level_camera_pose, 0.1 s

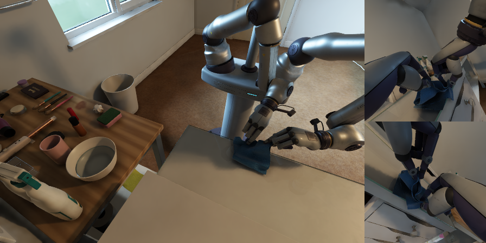R 239 594 443, -41 88 -24, -52 -45 -73, 0, tips 15 44 135, 23 58 136, 5 32 80, -11 28 71. L 291 549 393, -78 63 9, 63 76 15, 0, tips 15 -44 138, 23 -55 138, 5 -33 82, -11 -28 70. Camera 1358, -3 73 69, 100 5 0
R560649361459588476448455427000t500500500i500500500m500500500r500500500 L573637348422563509563576515000t500500500i500500500m500500500r500500500

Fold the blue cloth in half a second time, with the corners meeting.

R560649361464591479447461425000t501495501i501506501m500503513r500501513 Lt505466485i497530483m500501497r500499500
